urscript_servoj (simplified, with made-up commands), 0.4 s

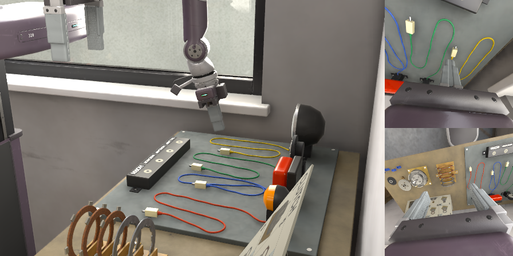R joints 9 8 15 122 0 35 -9, 356 -236 394, 0 0 -100, 0 100 0, 94. L joints 14 56 37 85 -2 -14 -6, 443 279 91, 26 6 -96, -10 99 3, 0. Torso joints 939. Base. Camera 801 -902 531, -33 88 -34, 94 34 -1
right: servoj([0.1576, 0.1333, 0.2696, 2.1287, -0.0004, 0.6111, -0.1574])
right: rq_move(0)
left: servoj([0.2368, 0.9767, 0.6457, 1.4845, -0.0295, -0.2390, -0.1124])
left: rq_move(255)
set_torso([0.939])
set_base([0.000, 0.000, 0.0000])

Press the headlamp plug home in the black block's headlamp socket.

left: servoj([0.2403, 0.9969, 0.5978, 1.4504, -0.0323, -0.1047, -0.1179])
left: rq_move(146)
set_base([0.000, 0.000, -0.0002])
